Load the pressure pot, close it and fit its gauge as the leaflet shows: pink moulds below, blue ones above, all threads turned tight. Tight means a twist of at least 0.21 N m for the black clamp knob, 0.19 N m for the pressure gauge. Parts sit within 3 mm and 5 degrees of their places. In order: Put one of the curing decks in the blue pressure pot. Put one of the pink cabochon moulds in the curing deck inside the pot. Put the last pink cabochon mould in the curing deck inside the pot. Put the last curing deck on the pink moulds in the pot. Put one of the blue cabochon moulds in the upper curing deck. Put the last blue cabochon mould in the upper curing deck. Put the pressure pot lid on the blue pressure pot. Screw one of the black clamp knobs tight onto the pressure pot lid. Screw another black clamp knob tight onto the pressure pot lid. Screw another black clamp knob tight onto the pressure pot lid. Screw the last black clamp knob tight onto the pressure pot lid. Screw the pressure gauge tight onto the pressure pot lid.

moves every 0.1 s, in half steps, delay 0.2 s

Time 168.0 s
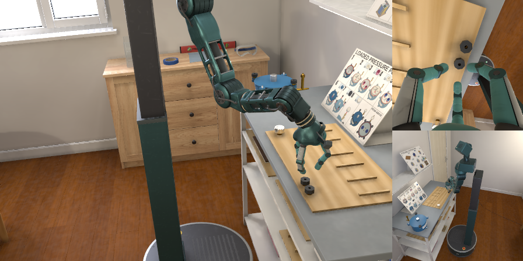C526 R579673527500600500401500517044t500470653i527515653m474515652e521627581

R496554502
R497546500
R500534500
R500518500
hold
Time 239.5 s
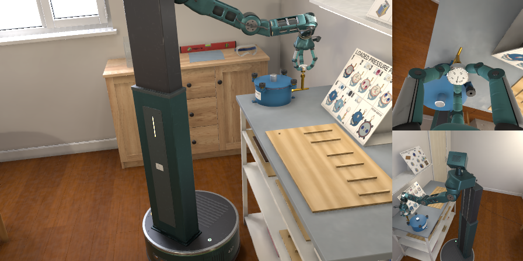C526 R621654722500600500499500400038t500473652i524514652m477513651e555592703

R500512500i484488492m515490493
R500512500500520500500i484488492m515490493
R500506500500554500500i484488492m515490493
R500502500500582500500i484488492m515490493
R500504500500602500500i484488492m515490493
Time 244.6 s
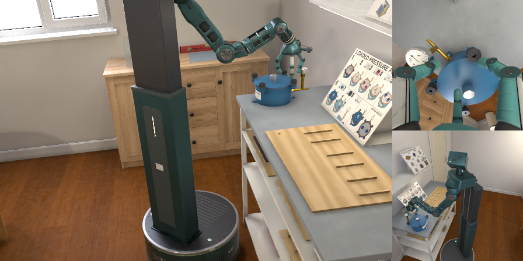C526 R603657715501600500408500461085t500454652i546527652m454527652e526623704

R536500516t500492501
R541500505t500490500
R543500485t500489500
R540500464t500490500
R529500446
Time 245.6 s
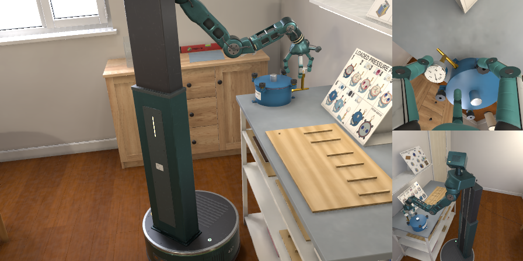C526 R613657713500600500408500460096t500438652i546527652m454527652e533618703

R460502518t500511500
R463502536t500508500
R475502550
R489502552t500498500
R508502542t500495501
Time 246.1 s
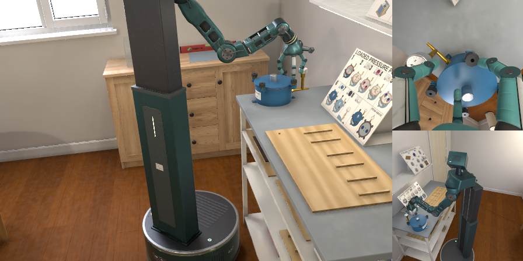C526 R604657712501600500408501461086t500453652i546527652m454527652e526623703

R525502530t500494501
R538498517t500493501
R544498507t500490500
R544498486t500489500
R543500463t500490500
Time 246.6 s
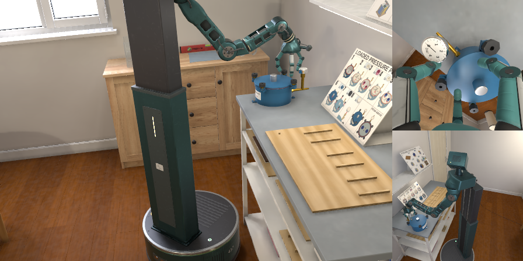C526 R606657723500600500409500460085t500454652i546527652m454527652e529621707

R531500447
R512500444t500501500
R489498453t500504500
R471498469t500506500
R462498485t500506500
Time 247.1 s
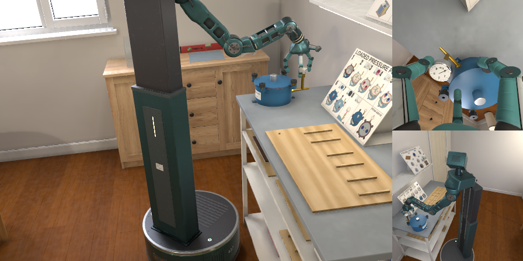C526 R614657715500600500409500460095t500440652i546527652m454527652e534617704

R460500494t500508500
R470500503t500509500
Rt500507500
hold
hold
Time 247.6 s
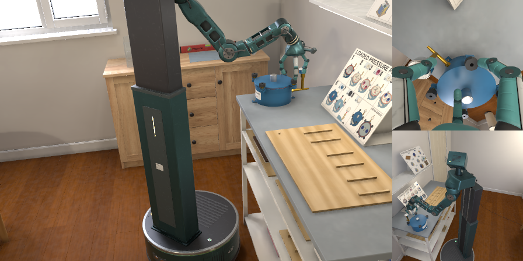C526 R607657710500600500408500461090t500447652i546527652m454527652e528621702

R501502501t500499500
Rt500498500
R495500509t500496500
R483500522
R477500538t500495500
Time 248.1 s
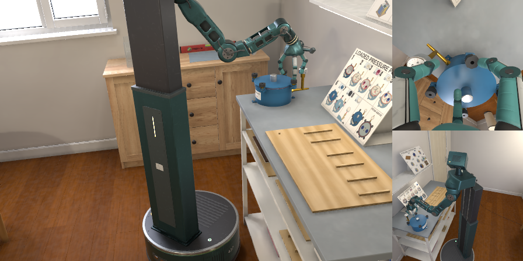C526 R606657711500600500408500460087t500451652i546527652m454527652e528622702

R479500551t500493500
R495500554t500492501
R517502547t500492501
R536500532t500493500
R546500514t500494500
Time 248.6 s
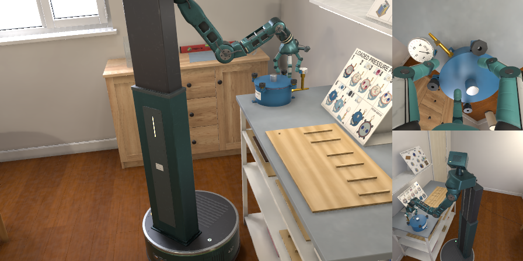C526 R602657719500600500408500460088t500449652i546527652m454527652e525623706

R551500503
R555502495
R553502494t500501500
R548502497t500503500
R534502498t500504500
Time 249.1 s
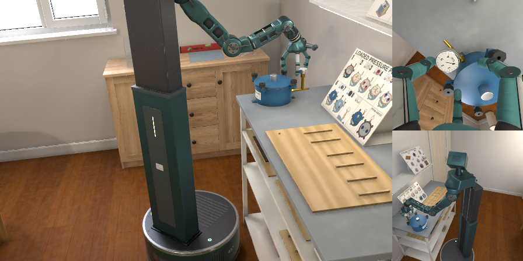C526 R614657723500600500408500460093t500442653i546527652m454527652e534616708

R517500499
hold
hold
hold
hold
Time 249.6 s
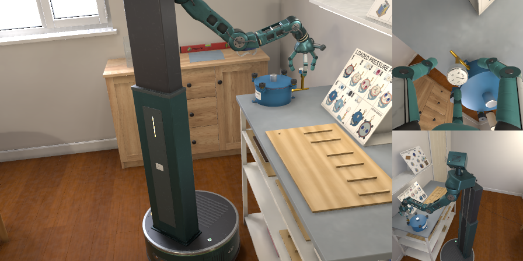C526 R621658722500600500408500460090t500446653i546527652m454527652e540611708

R499502501500454500500t500503500i497498500m503498500
R500502500499410501500t500508500i493496500m508496500
R501500499500388500500t500512500i489494500m511494500
R501498499501390499500t500512500i490494500m510494500
R501498499503406500500t500512500i490494500m510494500
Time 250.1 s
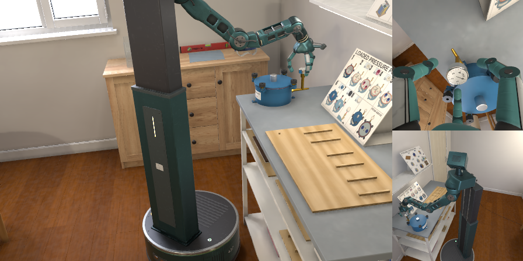C526 R621658722500600499425499434084t500449653i543525652m457525652e542609706

R501498501501424501500t500512500i490494500m510494500
R503498500500432500500t500513500i490494500m510494500
R500500500500448500500t500513500i490494500m510494500
R500498500500474500500t500506500i491495500m509495500
R499500499t500500499i499499500m499500500
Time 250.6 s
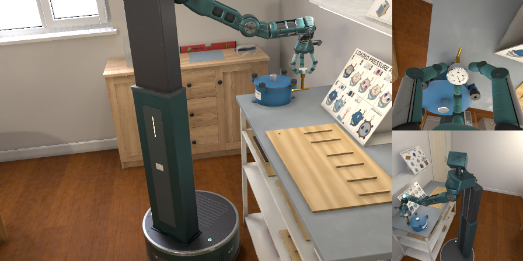C526 R621658722500600500495500400047t500469653i528516652m472516652e555592703

Rt500510495i490494495m510494495
Rt500520491i480488489m520488489
Rt500522490i476486486m524486487
R499500499500514500500t500523490i475485486m524486487
R499500499500538500500m525486487
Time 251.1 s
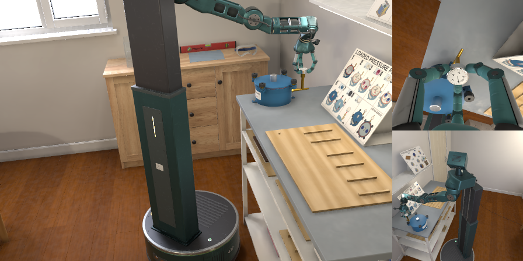C526 R621658722500600500506500400038t500473652i524514652m476514652e557587703

R499498499500558500500t500524489i473484484m526485485
R499500499500572500500
R499500499500584500500
R499500499500592500500
R499500499499594499500
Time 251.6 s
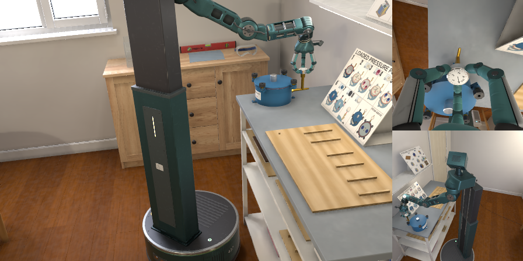C526 R621658722500600500471500404037t500474652i523514652m477513651e550600703

R499500499499596499500
R497500497500596500500
R499500499500570500500
R497500497500536500500
hold
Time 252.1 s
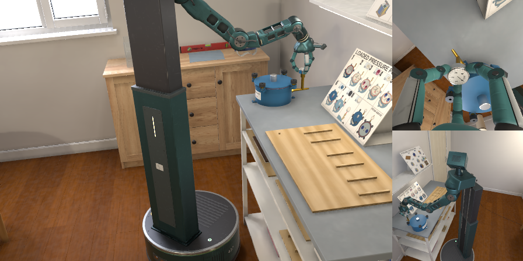C526 R621658723500600500411500454036t500475652i524514652m478513651e541611707

hold
Rt500521491i475485487m524486488
Rt500510496i488493495m511494495
Rt500499500i500500501m500500501
R499502499i501500500m499500500
Rt500499500i501501500m498501500
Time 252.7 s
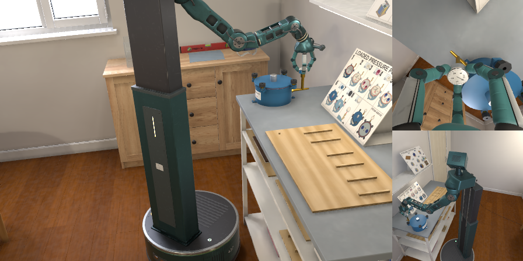C526 R621657722500600500406501466037t500474652i524514652m477513651e540612708

Rt500499499i502501499
Rt500498500i503502500m497502500
Rt500493499i506504500m494504500
Rt500493500i505503500
Rt500495500i503502500m496502501
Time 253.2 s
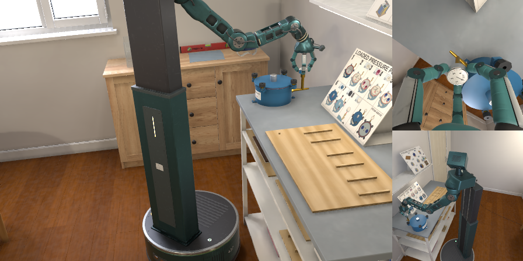C526 R621658722500600500405500468044t500470652i526515652m474515652e540611708

hold
hold
R500482500t500496500i504502500m496502500
R496464499t500490500i509505500m491505500
R481452497t500489500i510506500m490506500
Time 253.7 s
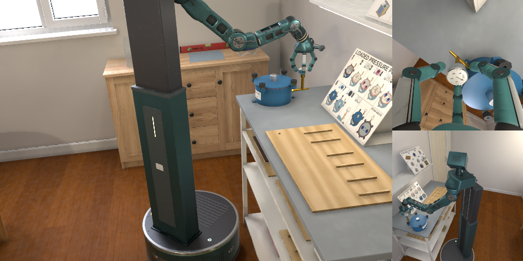C526 R621658722500600500405500468056t500463652i531518652m469518653e540611708

R460452494500496500500
R437450490499490501500
R421450486499486501500
R421454486499486501500
R430460489499486501500
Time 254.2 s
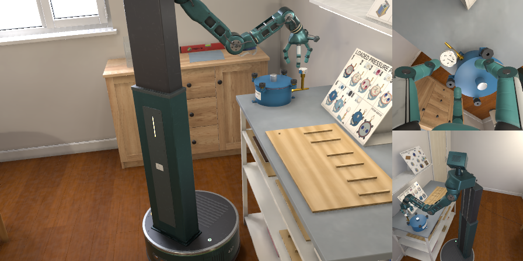C526 R612645721500600500407500464079t500452652i541524652m459524653e536615708

R446470492500488503500
R460478494
R477488496
hold
R499500501500498500500
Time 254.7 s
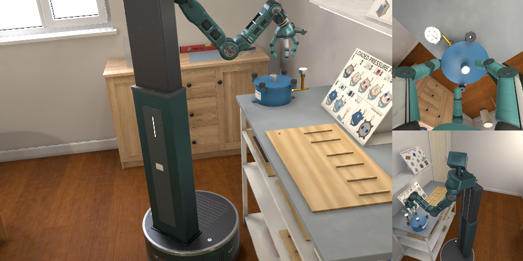C526 R597637718500600500410500456079t500452652i541524652m458524653e530620706

hold
R500500500
hold
hold
hold
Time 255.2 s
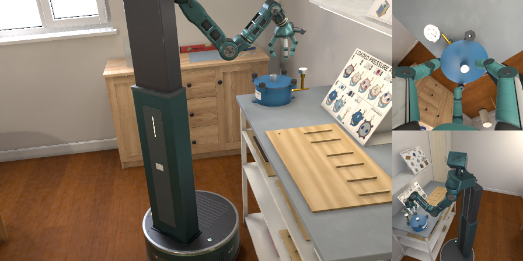C526 R596637718500600500411500455079t500452652i541524652m458524653e529621706

hold
hold
hold
hold
hold
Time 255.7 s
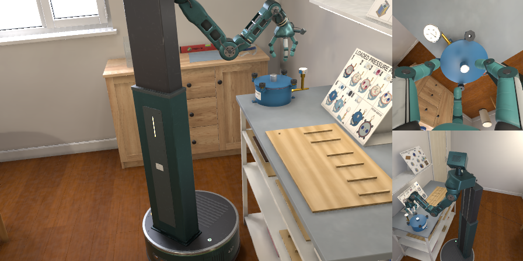C526 R596637718500600500411500455079t500452652i541524652m458524653e529620706

done
